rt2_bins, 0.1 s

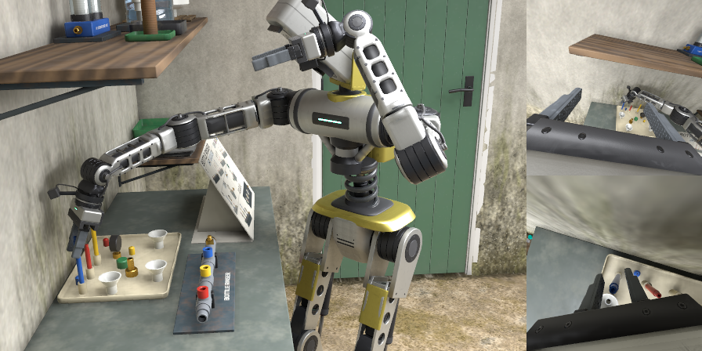R 669 -384 909, 38 -10 -92, -25 -97 0, 37. L 431 59 1381, 68 -68 -28, -71 -70 -5, 110. Base. Camera 1276 879 1529, -68 -66 -32, -69 73 -3

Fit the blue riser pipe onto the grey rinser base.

0 128 128 128 128 128 128 255 128 128 128 128 128 128 0 128 128 128
